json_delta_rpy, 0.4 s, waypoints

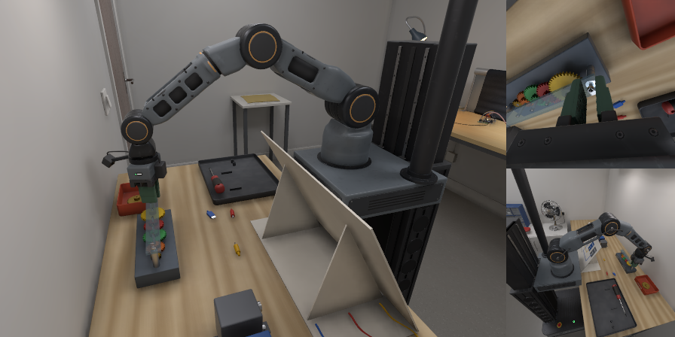R 625 -15 99, -1 0 -100, -29 -96 0, 16. Base. Camera 566 717 498, -26 -86 -43, -96 29 -1

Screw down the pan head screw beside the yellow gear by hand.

{"arm": {"position": {"x": 0.0, "y": -0.1, "z": 0.1}, "rotation": {"roll": 0.0, "pitch": 0.0, "yaw": -2.4}, "grip": 0.07}}
